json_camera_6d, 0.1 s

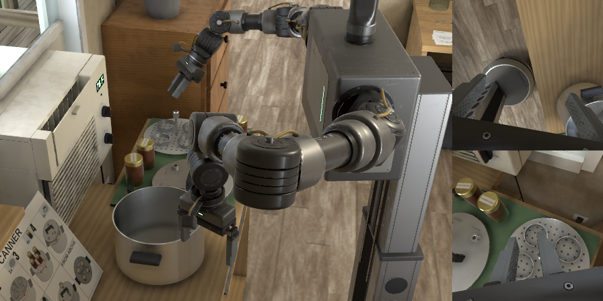R -176 -198 2274, -58 80 17, -47 -50 72, 26. L -39 202 1412, -2 82 57, -80 -35 48, 110. Base. Camera 1334, 2 -83 -56
{"right": {"position": [-0.176, -0.198, 2.274], "rotation": [-0.663, -0.336, -0.670, -0.474, -0.504, 0.722], "gripper": 0.026}, "left": {"position": [-0.039, 0.202, 1.412], "rotation": [-0.594, 0.448, -0.668, -0.804, -0.347, 0.483], "gripper": 0.110}, "base": [0.000, 0.000, 0.000]}

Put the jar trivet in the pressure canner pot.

{"right": {"position": [-0.160, -0.181, 2.304], "rotation": [-0.697, -0.377, -0.610, -0.380, -0.528, 0.760], "gripper": 0.050}, "left": {"position": [-0.039, 0.201, 1.412], "rotation": [-0.594, 0.447, -0.669, -0.804, -0.347, 0.483], "gripper": 0.110}, "base": [0.000, 0.000, 0.000]}
